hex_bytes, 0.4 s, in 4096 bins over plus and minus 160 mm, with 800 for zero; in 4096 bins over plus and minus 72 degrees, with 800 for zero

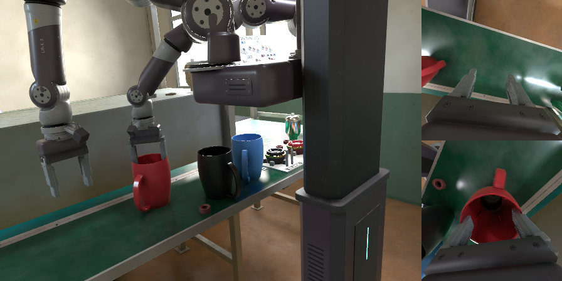R -228 302 928, 1 100 0, -100 1 -1, 86. L -361 258 667, 1 100 0, -71 0 -71, 66. Base. Camera 1197, -2 25 97, 100 9 0

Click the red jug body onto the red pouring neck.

7B478860F7FF7FA7E410B8008008008008008004C0800800800
